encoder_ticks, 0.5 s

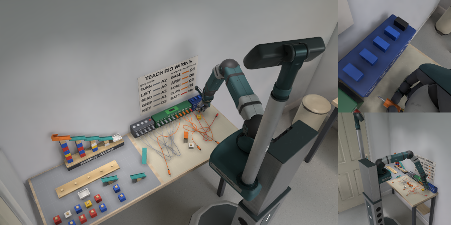R joints 25 73 82 14 75, 597 -211 33, 25 52 -81, -3 -84 -55, 0, tips 18 35 106, 19 55 108, 7 45 63. Torso joints 796. Base. Camera -348 838 1449, 53 -45 -71, -63 -77 1
2333,2875,2975,2209,2897,0,18,35,106,19,55,108,7,45,63,796,0,0,2048

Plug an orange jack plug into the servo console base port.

2334,2874,2980,2207,2896,0,20,42,103,20,48,104,7,46,62,796,0,0,2048
